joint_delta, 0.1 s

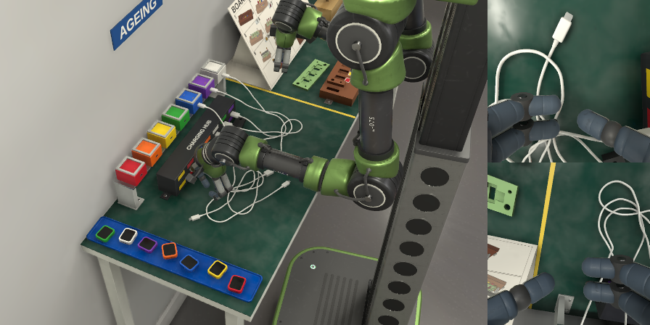R joints 0 -23 131 -39 -95 -106, 337 -289 157, 8 1 -100, -15 99 0, 23, tips 0 -21 129, 12 19 130, -12 19 130. L joints -8 -17 107 17 -51 154, 421 143 45, 4 -3 -100, 88 -47 4, 14, tips 0 16 129, 12 -15 131, -12 -14 130. Torso joints 777. Base. Camera 36 1174 1292, 19 -67 -72, -96 -27 0

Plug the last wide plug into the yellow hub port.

Rt500500500i500500500m500500500 L495497484484529523501t500501500i500500500m500501500 B500500500
